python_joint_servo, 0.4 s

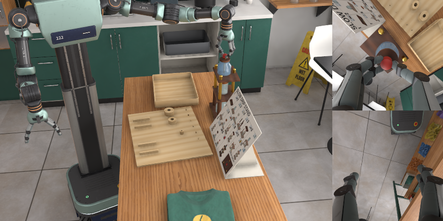R joints 10 8 104 9 -114 -88, 458 -274 236, 0 0 -100, 0 100 0, 126, tips 0 -75 146, 12 74 147, -12 74 147. L joints 30 69 50 55 -100 -12, 389 750 396, 0 0 -100, -90 -44 0, 15, tips 0 16 144, 12 -17 146, -12 -15 145. Torso joints 928. Base. Camera 1920 -254 1230, -77 32 -55, 41 91 -4
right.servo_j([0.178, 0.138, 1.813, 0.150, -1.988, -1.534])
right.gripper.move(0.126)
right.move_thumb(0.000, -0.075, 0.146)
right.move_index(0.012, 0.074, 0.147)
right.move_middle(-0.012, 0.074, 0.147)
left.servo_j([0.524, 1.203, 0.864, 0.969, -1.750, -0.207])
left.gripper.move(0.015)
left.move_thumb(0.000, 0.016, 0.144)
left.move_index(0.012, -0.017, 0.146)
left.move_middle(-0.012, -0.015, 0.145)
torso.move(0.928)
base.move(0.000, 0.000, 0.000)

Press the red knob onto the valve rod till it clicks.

right.servo_j([0.179, 0.136, 1.811, 0.147, -1.988, -1.535])
left.servo_j([0.533, 1.197, 0.854, 0.956, -1.750, -0.214])
left.gripper.move(0.019)
left.move_thumb(0.000, 0.019, 0.145)
left.move_index(0.012, -0.021, 0.146)
left.move_middle(-0.012, -0.017, 0.146)
